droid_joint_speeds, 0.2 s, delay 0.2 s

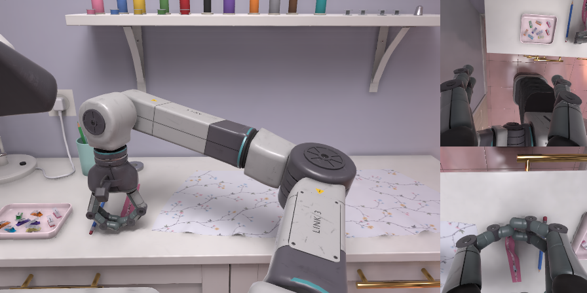R joints 124 26 -81 92 -84 99 154, 601 -24 12, 0 3 -100, -4 100 3, 0, tips 0 -7 129, 12 2 130, -12 4 130. L joints 167 62 -92 104 -62 116 -41, 488 271 256, 18 0 -98, 0 -100 0, 126, tips 0 75 145, 12 -74 147, -12 -74 147. Torso joints 28. Camera 13 -216 433, 92 -2 -38, -2 -100 0

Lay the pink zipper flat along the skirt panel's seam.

[0.01, 0.00, -0.01, -0.01, -0.01, 0.04, -0.14, 1.00, 0.000, 0.000, 0.000, 0.000, 0.000, 0.000, 0.000, 0.000, 0.000, 0.00, 0.00, 0.00, 0.00, 0.00, 0.00, 0.00, 0.00, 0.000, 0.000, 0.000, 0.000, 0.000, 0.000, 0.000, 0.000, 0.000, 0.000]
